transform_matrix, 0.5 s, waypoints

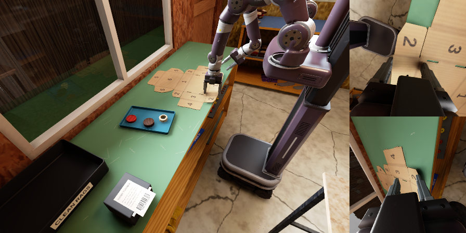R 383 -113 73, 66 12 -74, -73 -14 -67, 44. L 369 149 17, -4 4 -100, 98 19 -4, 76. Base. Camera 88 1014 648, 40 -61 -68, -86 -52 -4
right matrix: 0.179 -0.729 0.660 0.383 -0.984 -0.136 0.116 -0.113 0.005 -0.670 -0.742 0.073; gripper: 0.044
left matrix: -0.191 0.981 -0.045 0.369 0.981 0.192 0.039 0.149 0.047 -0.036 -0.998 0.017; gripper: 0.076
base: 0.000 0.000 0.000

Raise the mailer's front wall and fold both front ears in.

right matrix: 0.185 -0.674 0.715 0.378 -0.983 -0.128 0.135 -0.115 0.001 -0.728 -0.686 0.067
left matrix: -0.188 0.948 -0.257 0.371 0.977 0.206 0.046 0.149 0.097 -0.243 -0.965 0.021; gripper: 0.073
